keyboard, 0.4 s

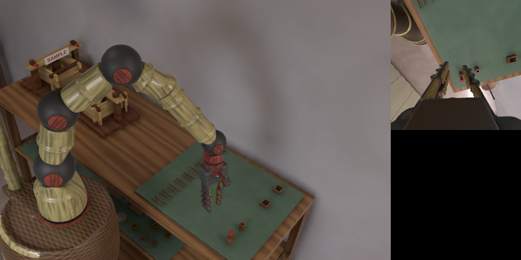R 127 1211 986, 6 99 -10, 84 0 54, 36. Base. Camera 2161, 3 66 75, 100 -5 0

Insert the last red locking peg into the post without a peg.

> d58 f13 s58 i6 e8 j3
